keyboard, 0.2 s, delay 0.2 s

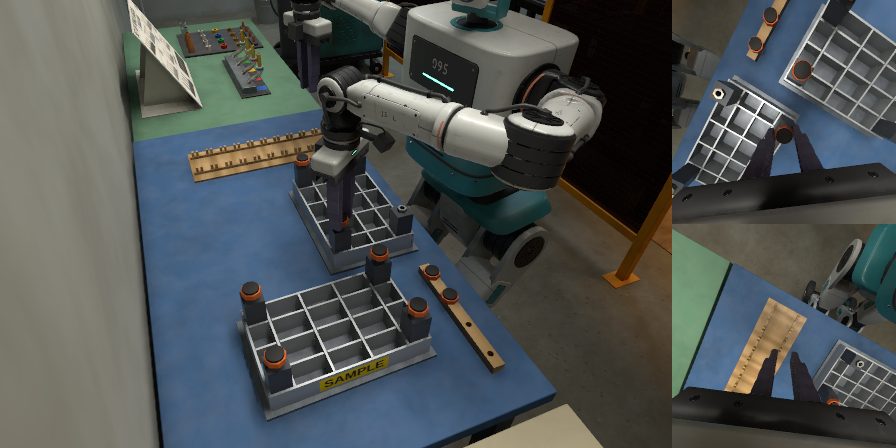R -69 493 1134, 0 100 -1, 65 -1 -76, 24. L 8 567 693, 0 100 0, -48 0 -88, 32. Base. Camera 687, 0 64 76, 100 0 0

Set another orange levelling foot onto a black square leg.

L> a2 e24 x9
